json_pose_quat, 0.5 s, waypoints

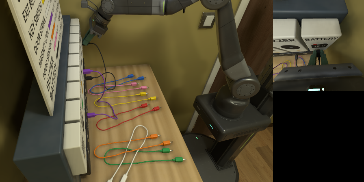R 710 -333 198, 57 -14 -81, -8 -99 12, 13. Camera 746 486 643, -26 -69 -68, -95 29 7
{"arm": {"position": [0.710, -0.333, 0.198], "rotation": [0.067, 0.951, -0.019, 0.301], "gripper": 0.013}}

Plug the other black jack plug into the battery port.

{"arm": {"position": [0.709, -0.334, 0.198], "rotation": [0.066, 0.951, -0.019, 0.300], "gripper": 0.028}}
